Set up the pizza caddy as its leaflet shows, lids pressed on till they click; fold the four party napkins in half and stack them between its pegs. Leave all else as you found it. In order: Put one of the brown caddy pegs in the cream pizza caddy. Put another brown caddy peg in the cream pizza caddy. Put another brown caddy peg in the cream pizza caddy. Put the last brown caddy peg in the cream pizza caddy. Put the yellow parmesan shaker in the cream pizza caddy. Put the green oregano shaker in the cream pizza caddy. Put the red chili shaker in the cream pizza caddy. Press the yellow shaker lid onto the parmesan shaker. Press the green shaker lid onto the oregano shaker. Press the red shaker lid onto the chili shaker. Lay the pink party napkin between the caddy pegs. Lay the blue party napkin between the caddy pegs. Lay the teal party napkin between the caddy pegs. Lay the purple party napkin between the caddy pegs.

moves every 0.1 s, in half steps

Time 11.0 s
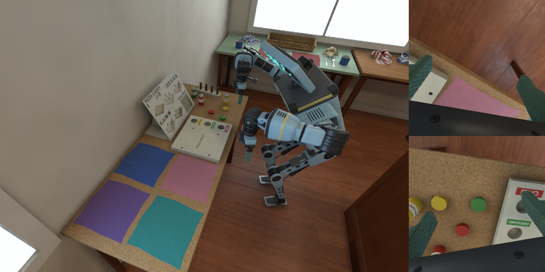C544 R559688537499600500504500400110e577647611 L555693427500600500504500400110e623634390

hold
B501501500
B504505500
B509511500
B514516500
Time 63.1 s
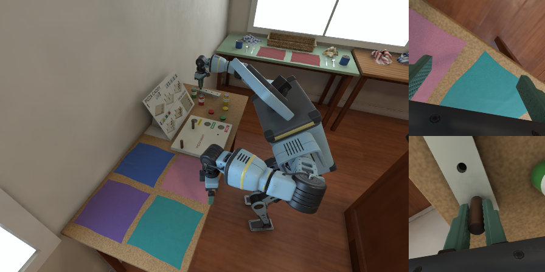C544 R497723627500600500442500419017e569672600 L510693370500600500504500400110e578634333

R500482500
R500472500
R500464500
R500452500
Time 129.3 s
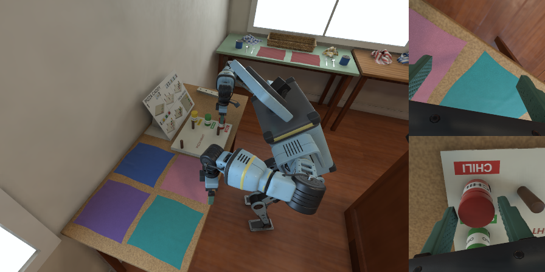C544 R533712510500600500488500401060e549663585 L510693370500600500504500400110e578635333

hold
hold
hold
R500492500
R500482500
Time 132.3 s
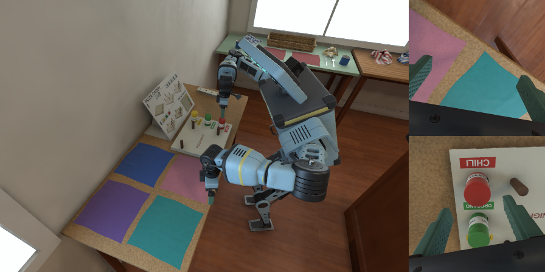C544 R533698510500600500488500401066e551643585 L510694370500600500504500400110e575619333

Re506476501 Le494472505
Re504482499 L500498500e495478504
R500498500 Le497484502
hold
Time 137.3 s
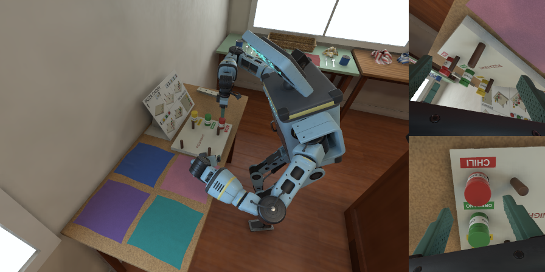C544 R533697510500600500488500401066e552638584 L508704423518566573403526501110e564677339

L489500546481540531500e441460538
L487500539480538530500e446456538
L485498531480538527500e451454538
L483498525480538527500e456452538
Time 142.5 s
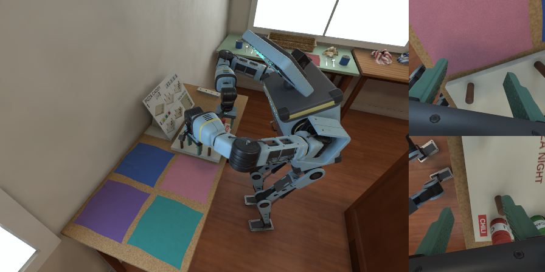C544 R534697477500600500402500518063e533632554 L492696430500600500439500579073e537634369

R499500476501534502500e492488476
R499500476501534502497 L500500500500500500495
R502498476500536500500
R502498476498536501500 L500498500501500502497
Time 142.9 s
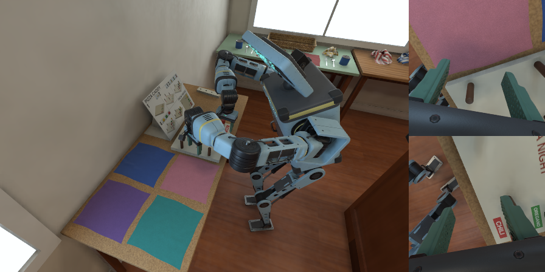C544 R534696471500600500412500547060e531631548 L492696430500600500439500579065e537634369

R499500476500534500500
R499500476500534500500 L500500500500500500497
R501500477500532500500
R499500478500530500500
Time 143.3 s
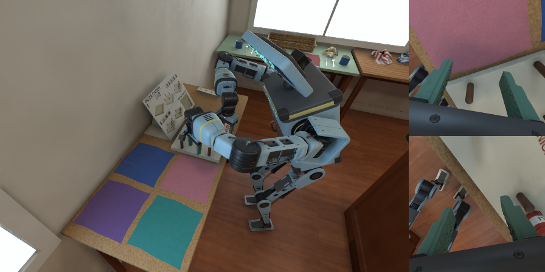C544 R534696466500600500427500568060e530630543 L492696430500600500439500579062e538634369

R500498483500526500500
R499498486500522500500
R500500490500516500500
R500500493500508500500 L500500500500500500497
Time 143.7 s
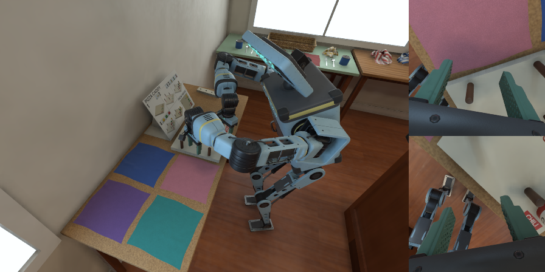C544 R534696463500600500438500578060e529630539 L492696430500600500439500579062e538634369

R500500497500504500500 L500500500500500500497
hold
R500500500
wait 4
B500502498
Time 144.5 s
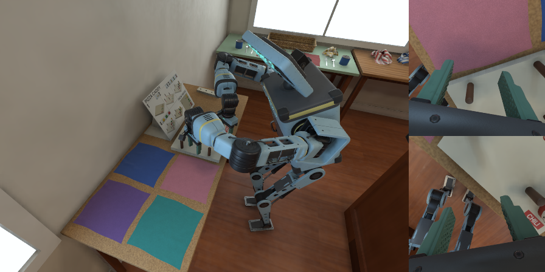C544 R534696462500600500439500579060e529630539 L492696430500600500439500579059e538634369

B500504496
B500507494
B500509492
B500511490
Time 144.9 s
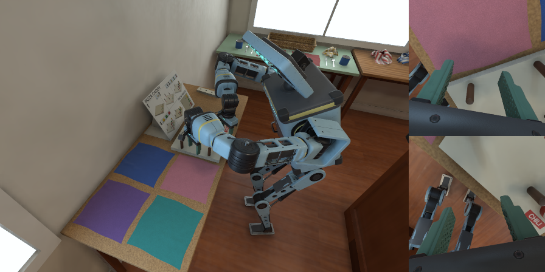C544 R534696461500600500440500580060e531630538 L491696430500600500440500580059e536634368

B500513488
B500515486
B500517485
B500519483
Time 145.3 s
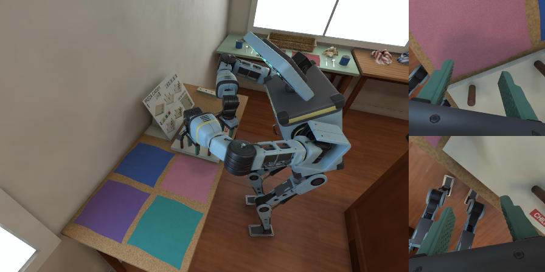C544 R535696459500600500443500582060e534630535 L490696429500600500443500583059e532634365

B500522481
B500523479
B500525477
B500527476
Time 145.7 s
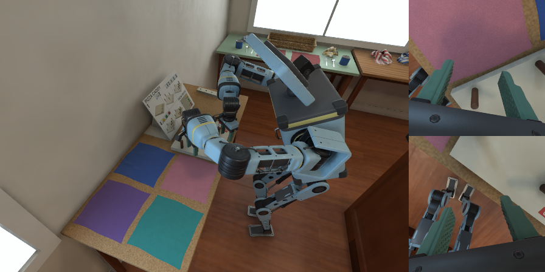C544 R535696454500600500449500586060e539630531 L489696427500600500449500586059e527634361

B501528475
B501530473
B501531472
B500533471
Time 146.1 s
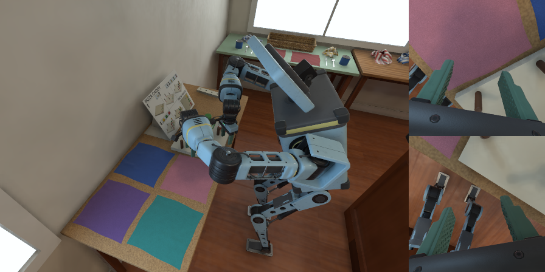C544 R534696449500600500456500590060e545630525 L486696426500600500456500590059e518634357

B500534469
B501535468
B501536468
B501537467
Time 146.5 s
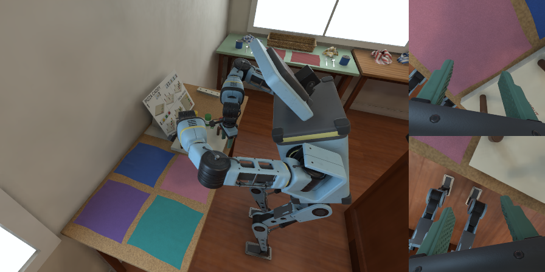C544 R534696443500600500464500593060e552630517 L484696424500600500464500593059e509634352

B501537466
B501538465
B501539465
B501539465
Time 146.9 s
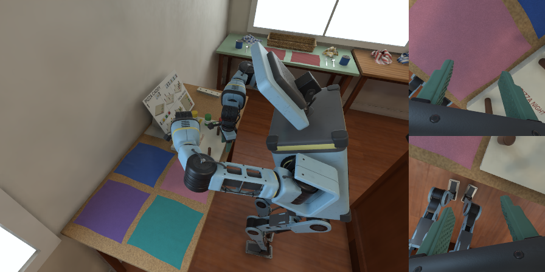C544 R532696436500600500475500597060e558630508 L480696423500600500475500597059e498634349

B501539465
B501540464
B501540464
B501540464
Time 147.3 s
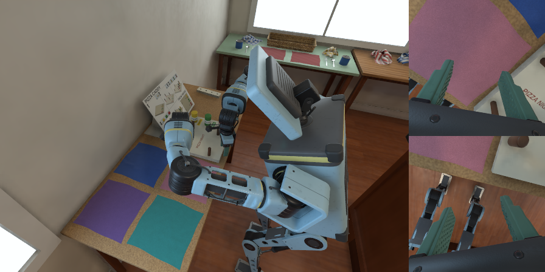C544 R529696429500600500486500599060e563630497 L476696422500600500486500599059e486634346

B501539465
B501539465
B501538465
B501538466
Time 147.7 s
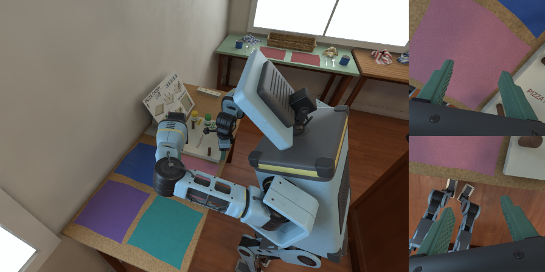C544 R526696422500600500497500600060e567630487 L473696421500600500497500600059e474634345

B501537467
B501536467
B501535468
B500534469
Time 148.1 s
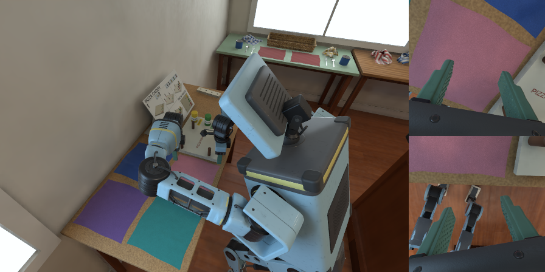C544 R522696417500600500507500600060e570630477 L469696421500600500507500600059e462634345

B500533470
R500500500501500502500 B501532471
B501531473
B500529474
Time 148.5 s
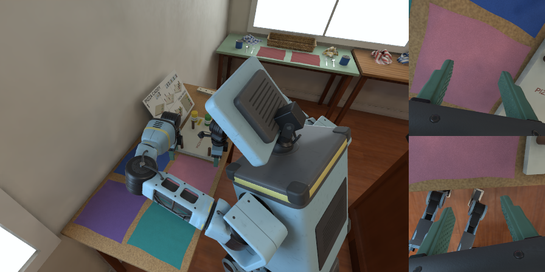C544 R519696412499600500516500599060e571629468 L466696421500600500516500599059e452634346

B500527476
B500525477
B500524479
B501522480
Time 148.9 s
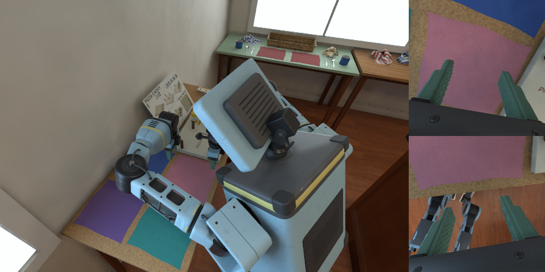C544 R516696408500600500523500597060e572629460 L464696421500600500523500597059e445634347

B501520482
B500518484
B500516486
R502500499 B500514487
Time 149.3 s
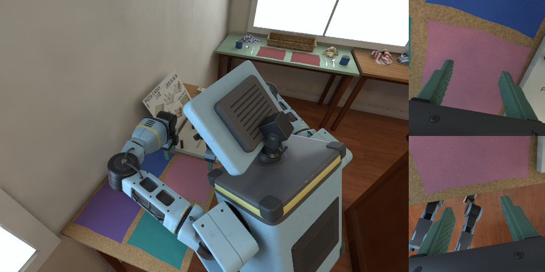C544 R513696406500600500528500596060e572629455 L462696422500600500528500596059e439634349

B500512489
B500509491
B500507494
B500505496
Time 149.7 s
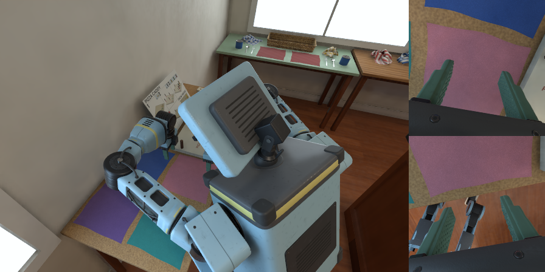C544 R512696405500600500531500595060e572629452 L461696422500600500531500595059e436634350

B500503497
hold
hold
R501508502 L501508502
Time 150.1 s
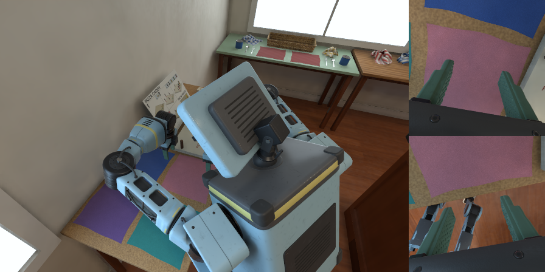C544 R512696405500600500531500595060e572630451 L461696422500600500531500595059e436634350

R500518500 L500518500
R500532500 L498532501
R500546500 L498546504
R503562500 L500562507500502500500
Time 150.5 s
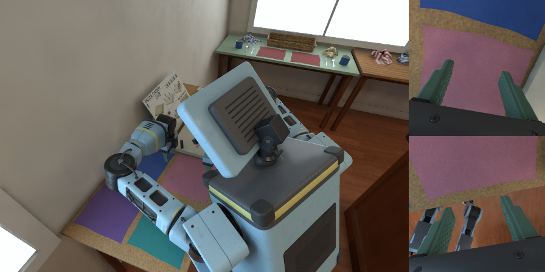C544 R512703405500600500531500595060e571633452 L461703422500600500531500595059e436638351

R504572502500502500500 L500572507
R504578502 L499578508e507536512
R503580500 L498580507e508532511
R503570500 L499570506
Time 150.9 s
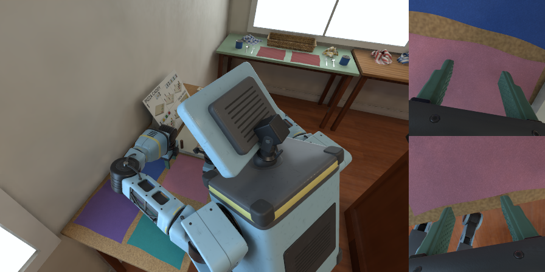C544 R512720405500600500532500595060e569643452 L460720424500600500532500595059e437647353

R501556502500502500500 L501556504500502500500
R501542502 L500542503
R500530500 L500530503
R500522500e496506498 L500520500
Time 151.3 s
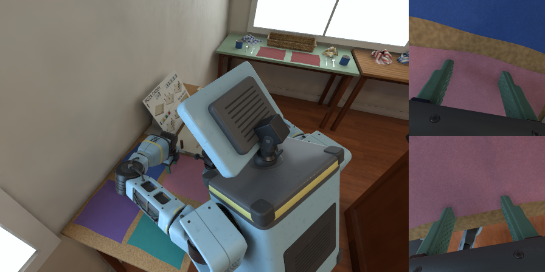C544 R512729405500600500533500594060e568650452 L460729425500600500533500594059e439652355

R500518500 L502518499
R500514500 L500516500
R502512499 L500514500
R502510499
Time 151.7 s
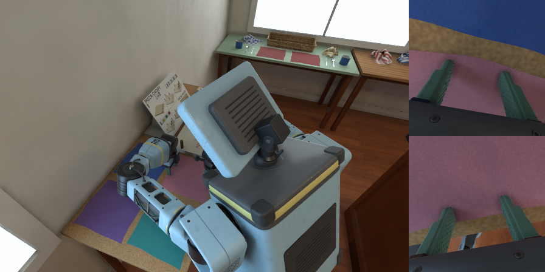C544 R512732405500600500533500594060e568650452 L460733425500600500533500594059e439654355

hold
hold
R502508499
R502504499502500499494 L498502501500500500495
hold
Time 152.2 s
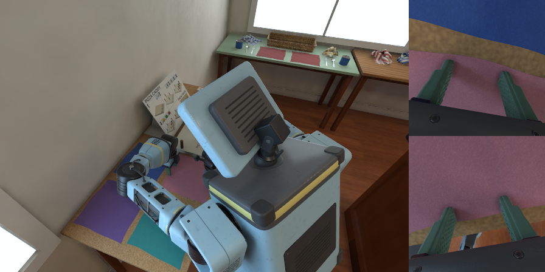C544 R512732405500600500533500594054e568650451 L460733425500600500533500594058e439654355

R501504502
hold
R501504502500500500494 L500502500500500500493
hold
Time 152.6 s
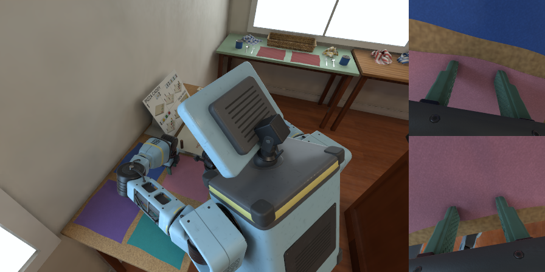C544 R512732405499600500533501594048e568650452 L460733425500600500533500594047e439654355

hold
hold
R501504502502500499493 L500502500500500500494
hold
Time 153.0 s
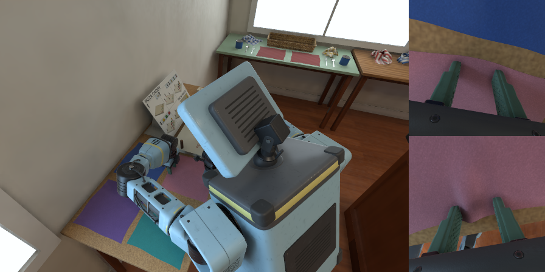C544 R512732405499600500533500594041e568650452 L460733425500600500533500594042e439654355

hold
R501504502499500498494 L500502500500500500494
hold
hold
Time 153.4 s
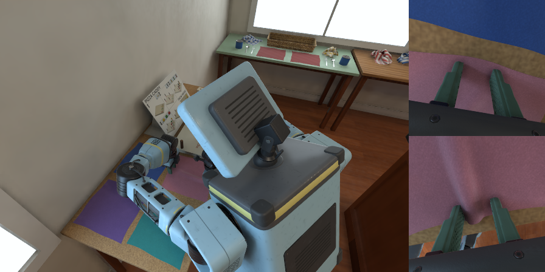C544 R512732405500600499533501594035e568651452 L460733425500600500533500594036e439654355

R501504502502500499494 L500502500500500500494
hold
hold
R501504502500500500494 L498502501499500498494
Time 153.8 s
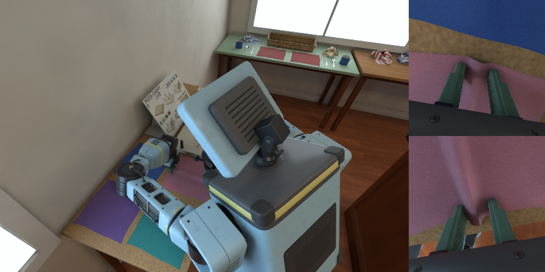C544 R512732405500600500533500594024e568650451 L460733425500600500533500594024e439654355

hold
hold
hold
R501504502502500499494 L500502500500500500494
hold
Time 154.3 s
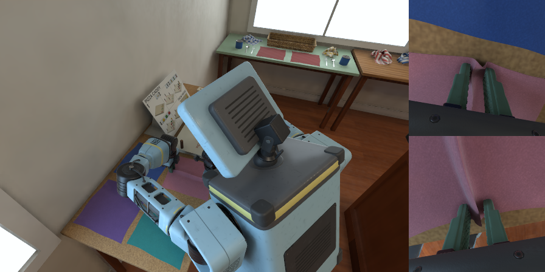C544 R512732405500600500533500594018e568650451 L460733425500600500533500594018e439655355

hold
hold
R501504502500500500493 L500502500500500500494
hold
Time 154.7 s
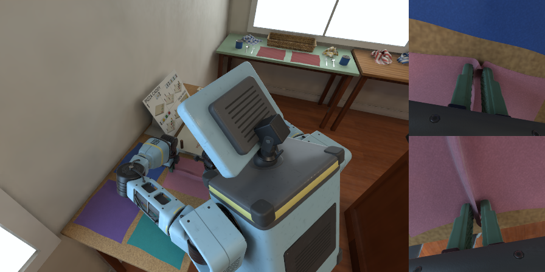C544 R512732405500600500533500594012e568650451 L460733425500600500533500594013e439655355

hold
hold
R503504500500500500496 L498502501500500500496
hold
L501504502500500500497
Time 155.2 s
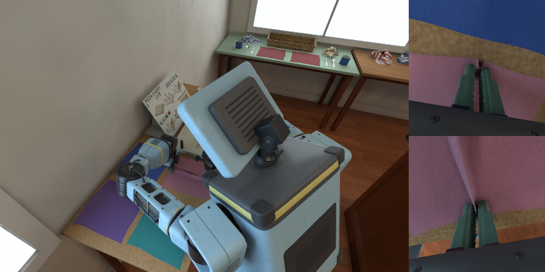C544 R512732405499600500533500594006e568650452 L460733425500600500533500594008e439654355

R503504500500500497500
R503504500500500497495
hold
hold
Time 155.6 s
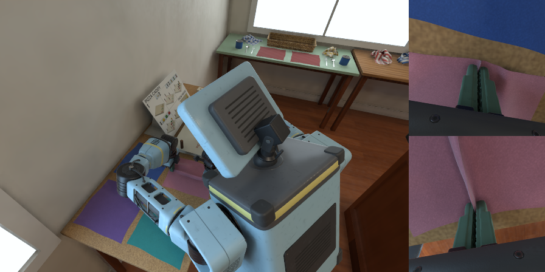C544 R512732405500600500533500594002e568650451 L461733425500600500533500594002e439655355

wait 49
R501496502 L498496501
R501490502 L498490501
R500478500 L500478503
R500470500 L501470502
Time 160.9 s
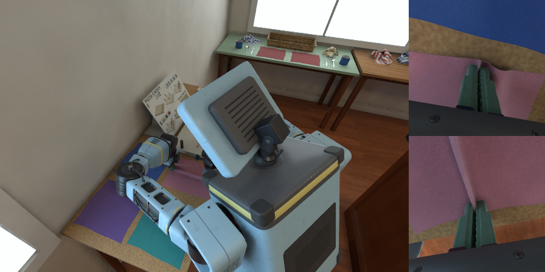C544 R512730405500600500533500594002e568649452 L460731425500600500533500594002e439653355

R500464500 L502464499
R500460500 L500460500
R500452500 L500452500e496468498
R499442498e507462502 L500442500e498462497
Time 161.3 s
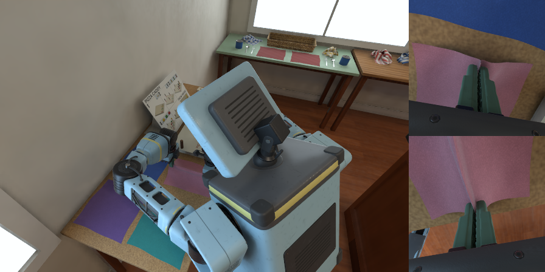C544 R512722405500600500533500594002e569644452 L461724425500600500533500594002e438648354

R500434500e507456500 L500436500e496464495
R498430501e510458500 L499432498
R499432498e510462500 L499432498498500501500
R499430498e508460497 L501428502
